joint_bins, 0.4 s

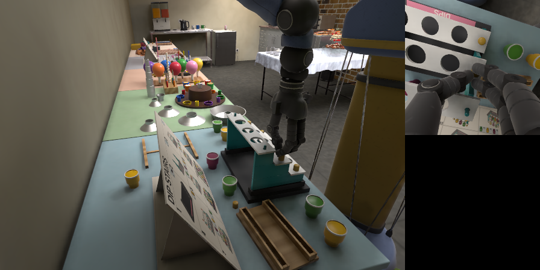R joints 89 32 -115 116 -67 -12 98, 615 -112 175, 1 1 -100, 28 96 1, 0, tips 0 -9 177, 15 8 179, -15 8 178. Torso joints 883. Base. Camera 1178 184 543, -57 -67 -47, -75 66 -3

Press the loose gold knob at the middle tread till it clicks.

123 127 127 124 131 124 125 0 128 133 126 128 124 126 128 124 126 128 128 128 128
